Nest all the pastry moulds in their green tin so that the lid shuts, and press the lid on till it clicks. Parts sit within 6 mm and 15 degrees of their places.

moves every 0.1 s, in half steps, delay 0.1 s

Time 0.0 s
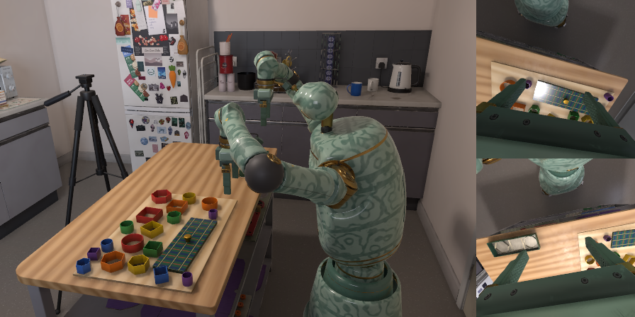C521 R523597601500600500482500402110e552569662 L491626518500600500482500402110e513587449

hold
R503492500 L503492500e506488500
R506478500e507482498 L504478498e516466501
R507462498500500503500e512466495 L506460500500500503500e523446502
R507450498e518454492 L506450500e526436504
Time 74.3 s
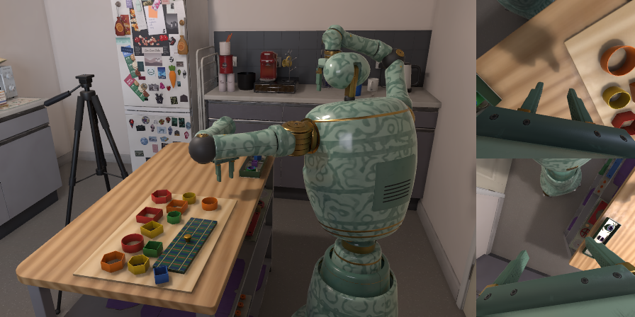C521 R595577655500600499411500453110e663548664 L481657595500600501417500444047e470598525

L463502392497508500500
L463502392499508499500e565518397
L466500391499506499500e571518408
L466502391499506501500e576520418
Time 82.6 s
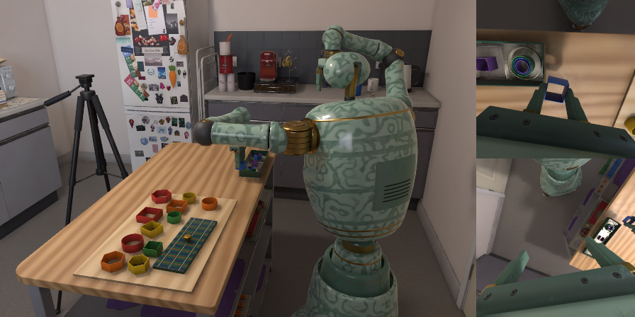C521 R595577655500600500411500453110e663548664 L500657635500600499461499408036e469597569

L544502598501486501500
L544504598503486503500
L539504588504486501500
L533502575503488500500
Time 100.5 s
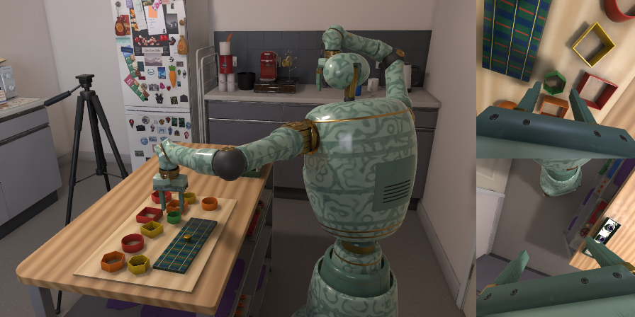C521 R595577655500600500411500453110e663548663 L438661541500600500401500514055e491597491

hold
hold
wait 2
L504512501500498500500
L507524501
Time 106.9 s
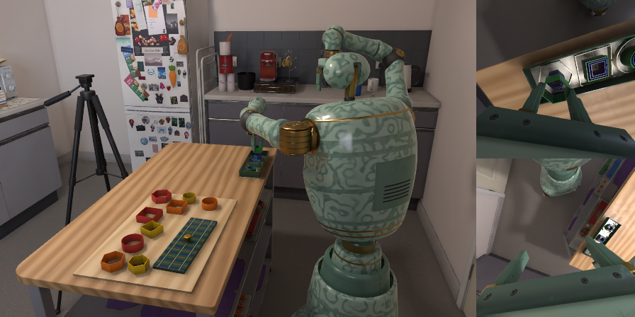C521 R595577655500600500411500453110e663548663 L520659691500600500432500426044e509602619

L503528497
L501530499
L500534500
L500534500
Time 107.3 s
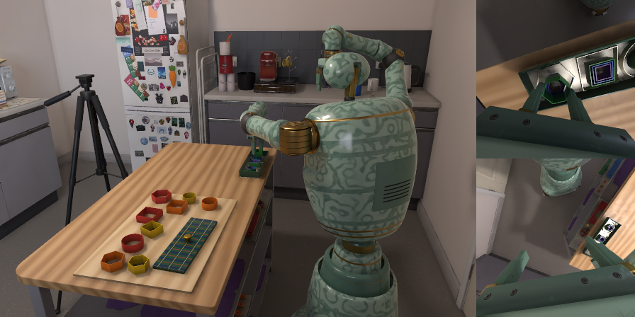C521 R595577655500600500411500453110e663548663 L521665690500600499432500426044e510605619

L500526500
L500514500
hold
hold
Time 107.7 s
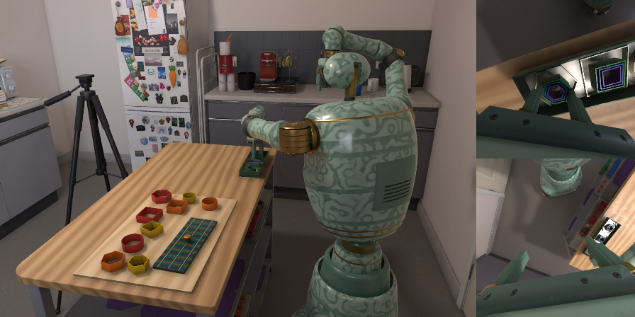C521 R595577655500600500411500453110e663548663 L521670690500600500432500426044e511608619

L500510500500500500510
L499510499500500500506
hold
L501506501
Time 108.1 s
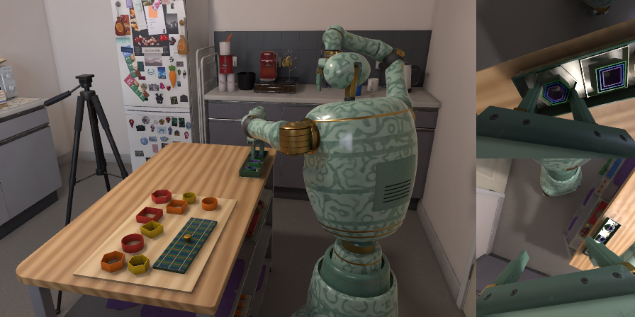C521 R595577655500600500411500453110e663548664 L520670690500600499432499426051e511608619

L501502501
L501478501
L500452497
L489452477
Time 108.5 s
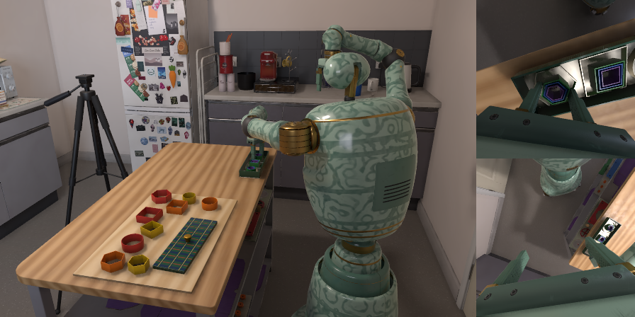C521 R595578656500600500411500454110e663548664 L521669690499600499432499427050e511607619

L475468453501500499513
L461480430501498499500
L451486414
L446490404497498500500
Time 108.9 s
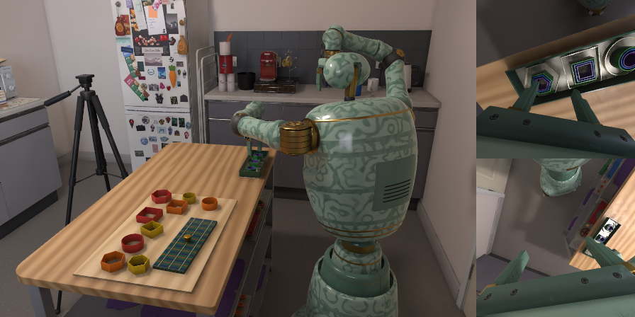C521 R595577656500600499411500453110e663548663 L515661682500600501433500426063e497603610

L448494402497498500500
L448496402
L446496404499498499500
L446496404
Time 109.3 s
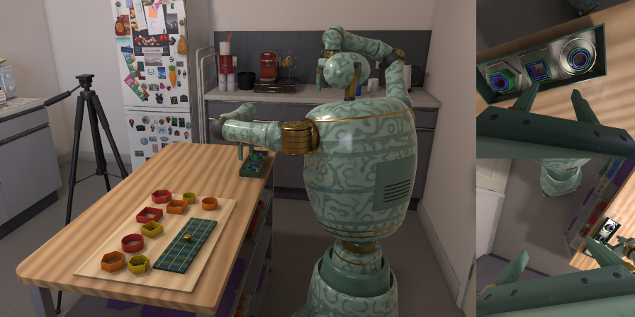C521 R595577655500600499411500453110e663548664 L504660661499600501433500425063e479602592

L446496404
L446498404497498500500
L448498405
L448498405
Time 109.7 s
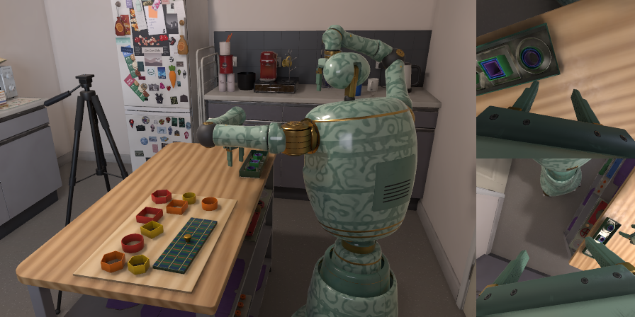C521 R595577655500600499411500453110e663548664 L492659641499600501434500425063e469601570

L446498404499498499500
L446498404
L446500404497498500500
L448500405497498500500
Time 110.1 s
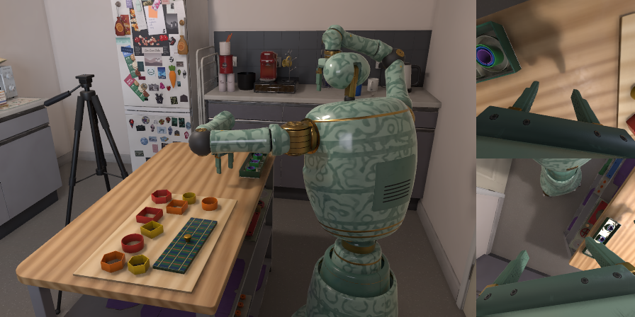C521 R595577655500600499411500453110e663548664 L480659620500600501435501424063e466601548

L448498405
L446500404499498499500
L446500404
L448500405
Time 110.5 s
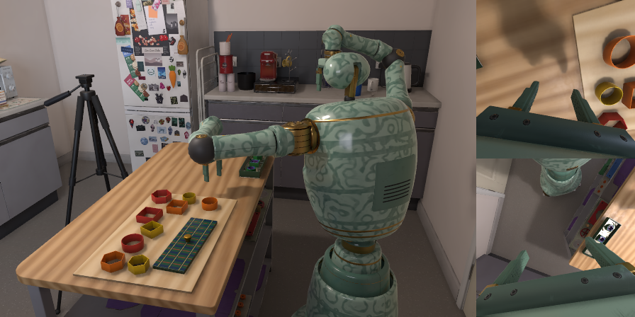C521 R595577655500600499411500453110e663548664 L468659600500600501436500423063e469599526

L448500408499498501500
L447500407
L447500407e536494438
L448502405500498500500e538502443
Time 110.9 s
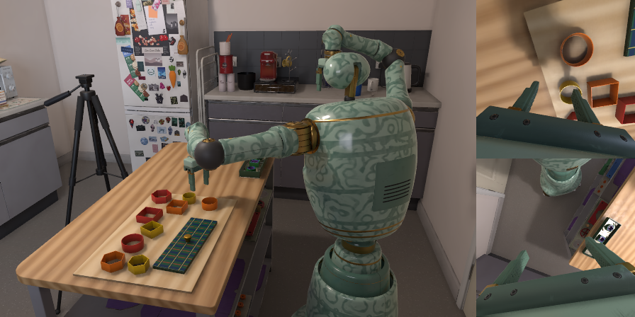C521 R595577655500600499411500453110e663548664 L456659579500600500437500422063e477597509

L448502408
L448502408499498501500
L448502405497498500500
L447502407
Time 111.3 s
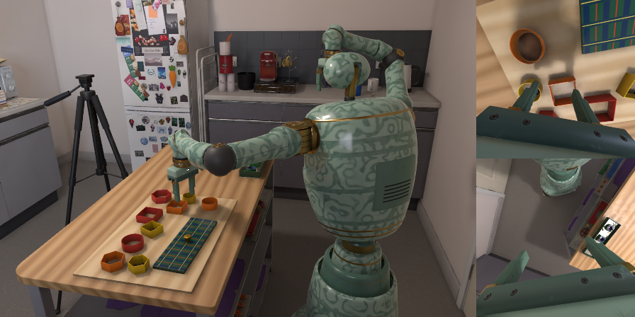C521 R595577655500600500411500453110e663548663 L445659559500600501438500422063e485597498

L447504407499498501500e520508478
L447504407e520512480
L450504409500498500500e513508488
L453506418e508508494
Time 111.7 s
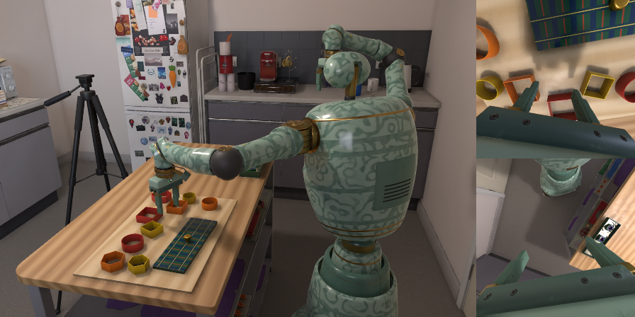C521 R595577655500600500411500453110e664548664 L433660538500600500438500421063e490598492

L459504431499498501500
L472504451
L483504471
L492502488
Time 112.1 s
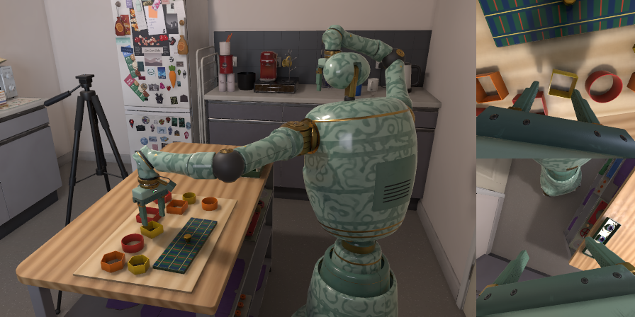C521 R595577655500600500411500453110e663548664 L424661523500600500439501420063e490599492

hold
L500498500
hold
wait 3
L501498501
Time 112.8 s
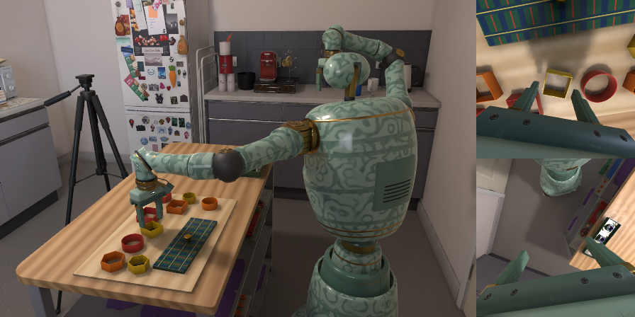C521 R595577655500600500411500453110e663548663 L423661521500600500439500420063e490599492

hold
hold
hold
L499510499
L496522499500498500500
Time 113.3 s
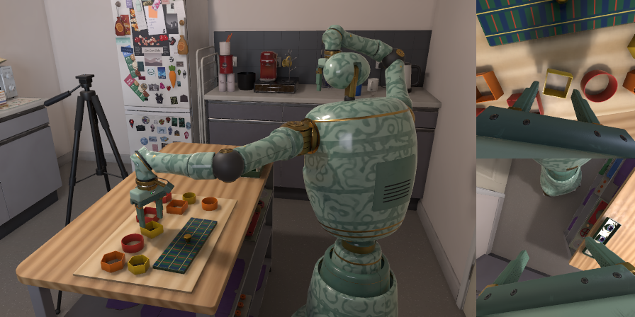C521 R595577655500600500411500453110e663548663 L423661522500600500439500420063e490599492

L496530499
L500532500
L501520499
L500506500501500501485
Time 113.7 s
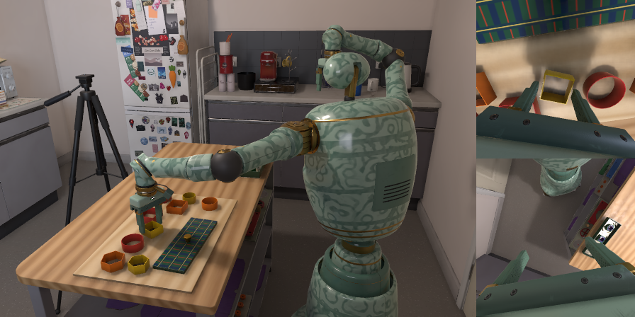C521 R595577655500600500411500453110e663548663 L422667522500600500440500420063e489600493

hold
L501500499500500500500
hold
hold
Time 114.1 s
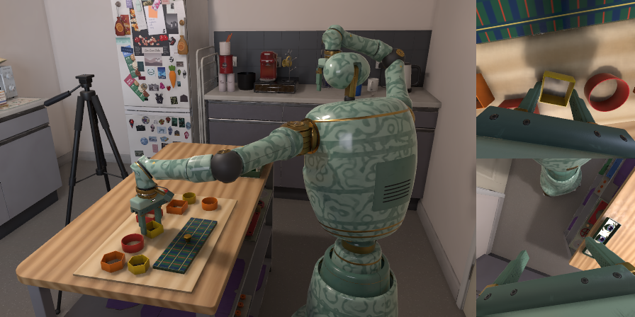C521 R595577655500600500411500453110e663548663 L423668522500600500440500420052e489600493

L500500500500500500495
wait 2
L501466499e504500496
L503436503e505494494
L515446522500498500500e505490494
L531470546500494500500e504490496
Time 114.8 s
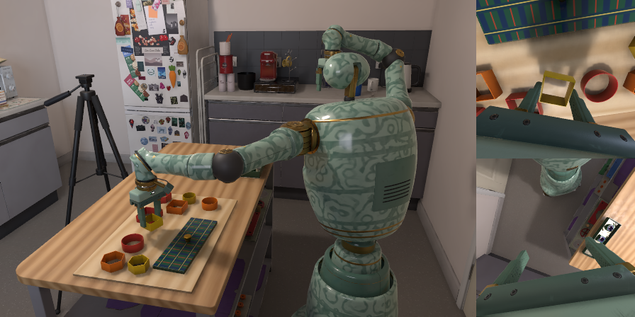C521 R595577655500600500411500453110e663548663 L423660522499600500440500420052e490599492

L544484568500492500500e503490497
L554490583500494497500e497490503
L558490592501494499500e492488509
L559494593501492499500e485494514
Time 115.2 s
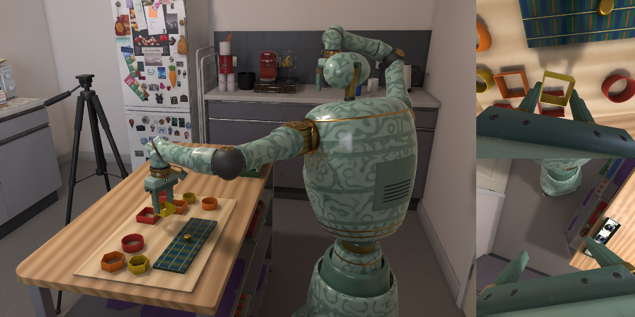C521 R595577655500600500411500453110e663548663 L433657538499600499445499417052e490597492

L561496594501492499500e481496518
L560494592501494499500e475492528
L560498592501494499500e472502531
L558496594501492499500
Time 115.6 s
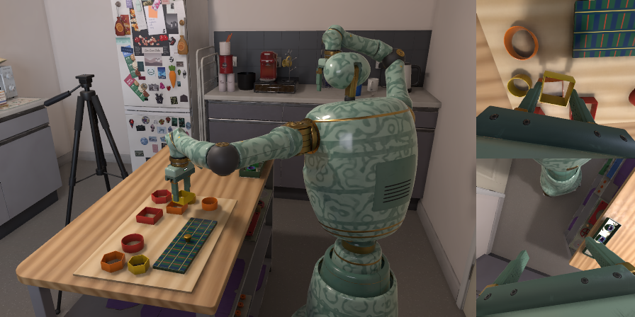C521 R595578655500600500411500453110e663548664 L446656558499600500449499414052e487595496

L559496593501492499500
L560498592501494499500
L558498592500494500500
L558498592500494500500
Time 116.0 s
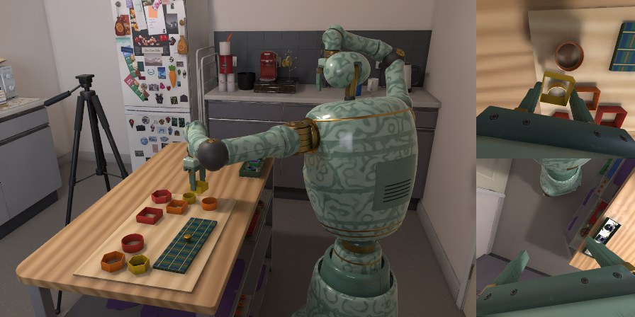C521 R595577655500600500411500453110e663547664 L459656578499600500454499411052e479596506

L559498590501494499500
L558498592501492499500
L558500592501492499500
L558500592501492499500
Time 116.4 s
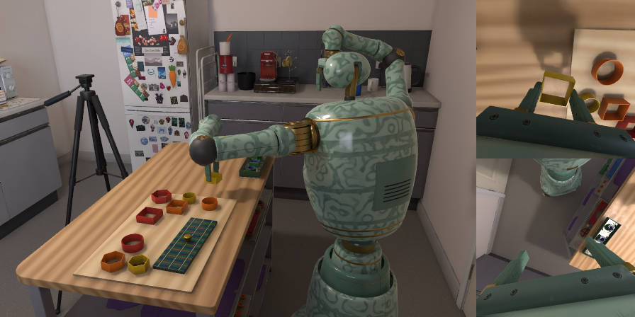C521 R595577655500600500411500453110e663547664 L472656599500600499460499409052e470599523

L556500590501494501500
L556500590501494501500e489504600
L558500592503492500500
L558500592501492499500
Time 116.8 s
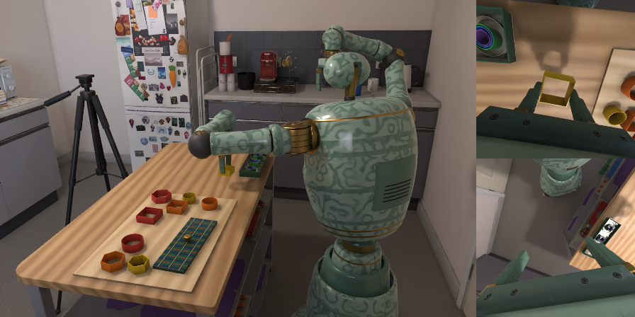C521 R595577655500600500411500453110e663548664 L484656619500600499465499407052e466601545

L557500589500494500500
L557502589501494501500
L558502592503492500500
L556502593503492500500
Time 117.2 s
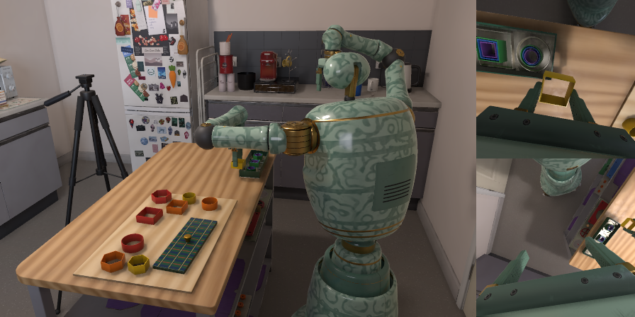C521 R595577655500600500411500453110e663548663 L497657639500600499470499405052e469602569

L555502592503494500500
L555504589503494500500
L551504581501492501500
L545504570501492501500
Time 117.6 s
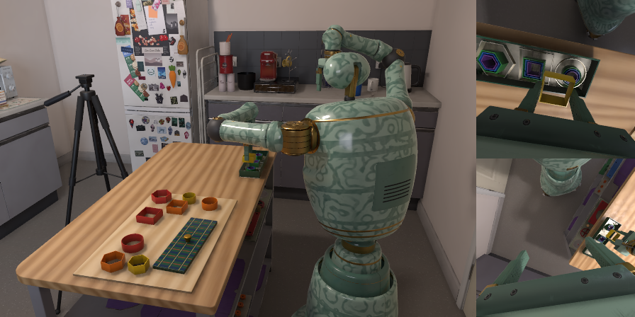C521 R595577655500600500411500453110e663548663 L510658659500600499475499403052e478602590

L531504549
L517504529503498500500
L505502512
hold
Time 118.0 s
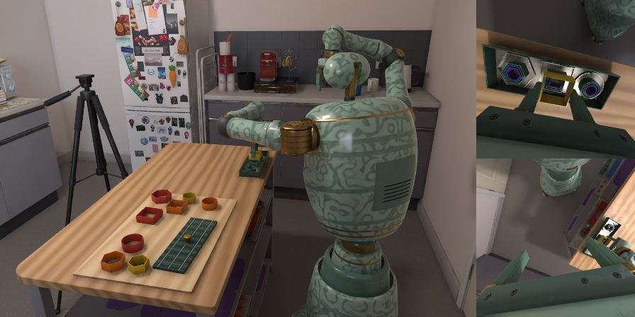C521 R595577655500600500411500453110e663548663 L516659668499600500478500402052e486602601

hold
hold
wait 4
L499508499
L497520500
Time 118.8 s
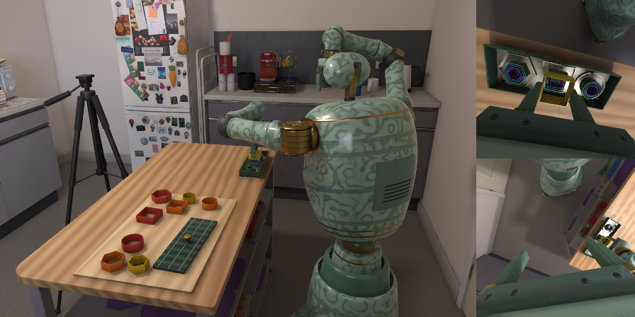C521 R595577655500600500411500453110e663548664 L516659668499600500478500402052e486602601

L497526500
L500528500
L501532499
L501536499
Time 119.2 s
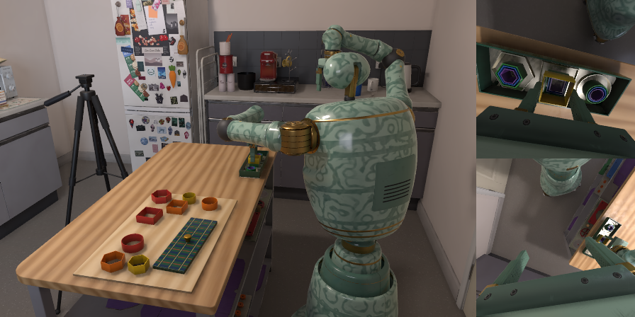C521 R595577655500600500411500453110e663548664 L515665668500600500478500402052e487605601

L500528500
L499516499
hold
hold
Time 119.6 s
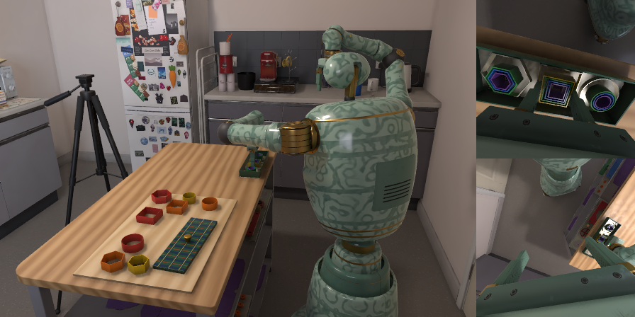C521 R595577655500600500411500453110e663548664 L515670668500600500478500402052e487609601

L501502499
hold
L501502499500500500510
L501502499500500500506
L500496497
L500474497
